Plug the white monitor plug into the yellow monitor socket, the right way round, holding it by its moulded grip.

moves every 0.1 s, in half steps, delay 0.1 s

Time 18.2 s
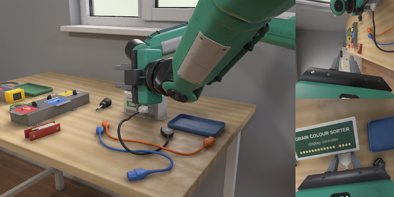C517 R499588491510598515585500447039e582512505 L484539418436517575502598479030e536479300

R512496515503500499500
R513496519
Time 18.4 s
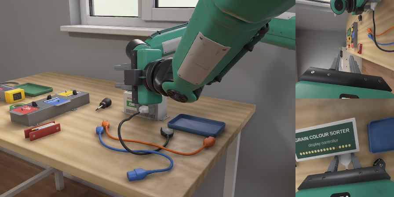C517 R499588491510598515585500447039e583512506 L484539418436517575502598479030e536479300

R516496522505502497500
R516496522
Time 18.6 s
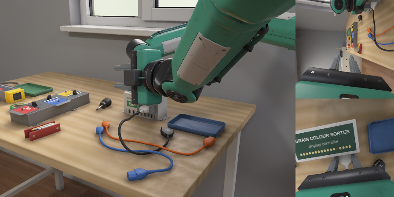C517 R500588492510598515585500448039e584512506 L484539418436517575502598479030e536479300

R516496520
hold
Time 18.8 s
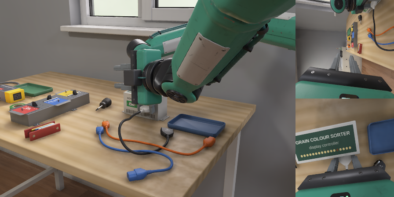C517 R500588492510598515585500447039e584512506 L484539418436517575502598479030e536479300

R515496520
R509498511503502499500
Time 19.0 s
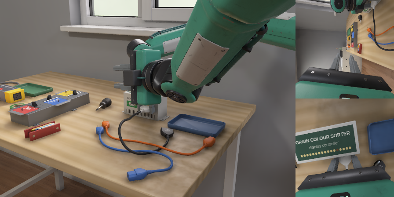C517 R500588492510598515585500447039e585512506 L484539418436517575502598479030e536479300

R504498501
R503498499502502501500
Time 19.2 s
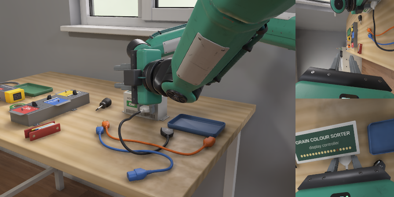C517 R500588492510598515585500447039e585512506 L484539418436517575502598479030e536479300

R499500496 L501498496
R501500496
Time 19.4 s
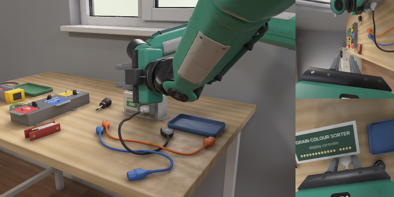C517 R500588492509598515585500447039e584512506 L485538419436517575502598479030e536479301

R501500496
R500500494
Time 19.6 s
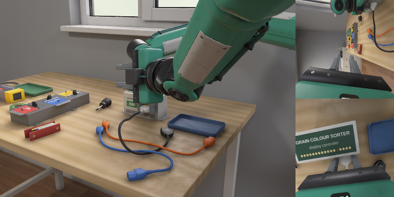C517 R500588492510598516585500447039e584512506 L485538419436517575502598479030e536479300

hold
R500498494498500499521
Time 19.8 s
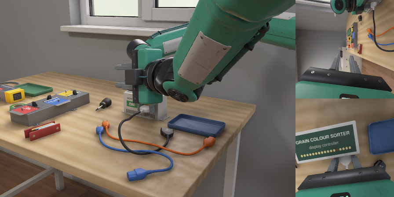C517 R500588492510598516585500447039e583512506 L485538418436517575502598479030e536479300

R499498496 L501498496
R501496498
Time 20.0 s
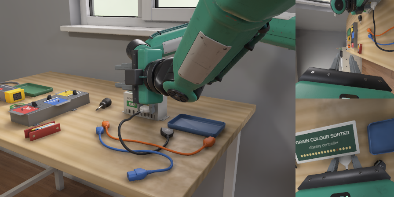C517 R500588492510598516585500447040e583512506 L484538418436517575502598479030e536479300

R504494501
R506492502
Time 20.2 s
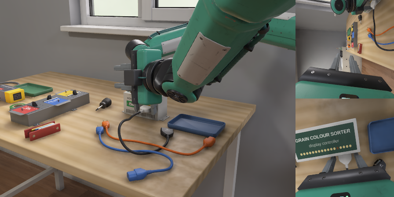C517 R499588492510598516585499447060e583512505 L484539418435517574502598479030e536479299

R503476499 L504496501
R498454493
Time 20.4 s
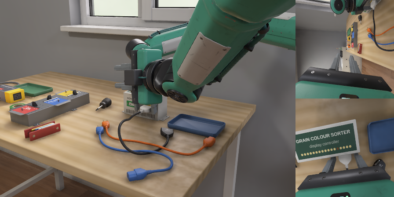C517 R500587492510598515585499447060e583512506 L484539418436517575502598479030e536479300

R494432485502500501500e493480496
R491418482
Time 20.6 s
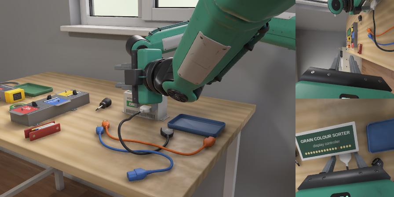C517 R499583492510598515585499447060e584511506 L484538418436517575502598479030e536479300

R488412479
R489418477 L503498499
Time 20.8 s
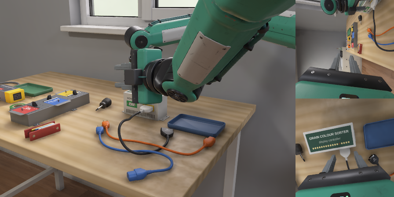C517 R498574490510598516585500447060e583509505 L484538418436517575502598479030e536479300

R490434480
R494454485
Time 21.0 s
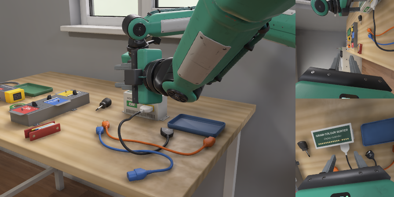C517 R497566488510598516585500447060e582507505 L484538418436517575502598479030e536479300

R498474493
hold
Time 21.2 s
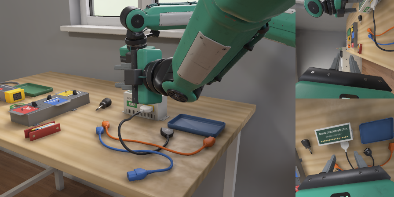C517 R496561486510598516585500447060e581506504 L484538418436517575502598479030e536479300

hold
hold
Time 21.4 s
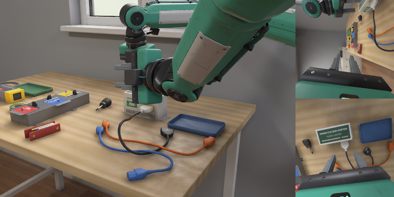C517 R496560486510598516585500447060e581505504 L484538418436517575502598479030e536479300

hold
hold
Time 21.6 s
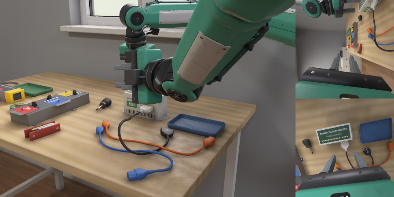C517 R496560486510598516585500447060e581505504 L484538418436517575502598479030e536479300

hold
hold
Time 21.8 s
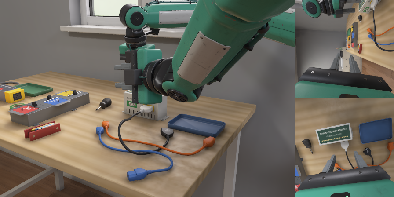C517 R496560486510598516585500447060e581505504 L484538418436517575502598479030e536479300

hold
hold
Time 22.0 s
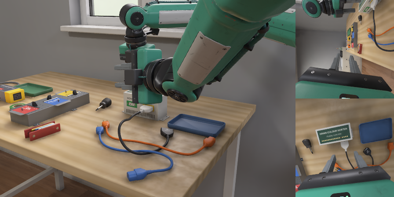C517 R496560486510598516585500447060e581505504 L484538418436517575502598479030e536479300

done
